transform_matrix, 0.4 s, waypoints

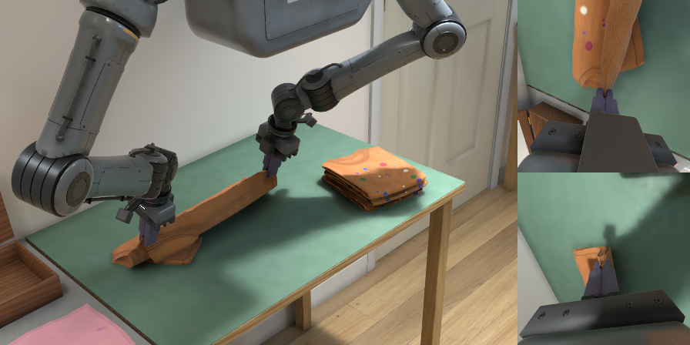R 264 -203 84, 31 2 -95, -95 -5 -32, 5. L 242 176 83, 31 1 -95, -95 -6 -31, 5. Base. Camera -930 877 973, 66 -58 -49, -68 -73 -5
right matrix: 0.057 -0.947 0.315 0.264 -0.998 -0.054 0.021 -0.203 -0.003 -0.315 -0.949 0.084; gripper: 0.005
left matrix: 0.060 -0.948 0.312 0.242 -0.998 -0.059 0.014 0.176 0.005 -0.312 -0.950 0.083; gripper: 0.005
base: 0.000 0.000 0.000

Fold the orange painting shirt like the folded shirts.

right matrix: 0.059 -0.904 0.422 0.240 -0.998 -0.053 0.026 -0.205 -0.001 -0.423 -0.906 0.059; gripper: 0.007
left matrix: 0.059 -0.906 0.418 0.217 -0.998 -0.053 0.024 0.174 0.000 -0.419 -0.908 0.059; gripper: 0.006
